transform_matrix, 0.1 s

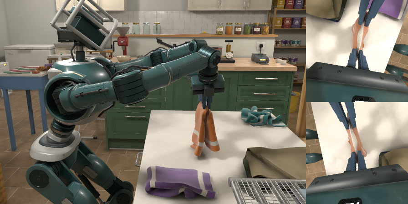R 538 -143 1009, 7 40 -91, 100 4 9, 7. L 534 -51 1011, 10 -30 -95, -100 -3 -9, 8. Base. Camera 392 -1148 1312, -5 96 -28, 100 5 0
right matrix: -0.074 0.995 0.066 0.538 0.914 0.041 0.403 -0.143 0.398 0.090 -0.913 1.009; gripper: 0.007
left matrix: 0.004 -0.995 0.096 0.534 -0.953 -0.033 -0.301 -0.051 0.303 -0.091 -0.949 1.011; gripper: 0.008
base: 0.000 0.000 0.000

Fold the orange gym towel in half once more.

right matrix: -0.077 0.995 0.069 0.540 0.915 0.043 0.401 -0.145 0.396 0.094 -0.913 1.012; gripper: 0.004
left matrix: 0.002 -0.994 0.106 0.536 -0.953 -0.034 -0.302 -0.053 0.304 -0.101 -0.947 1.014; gripper: 0.004
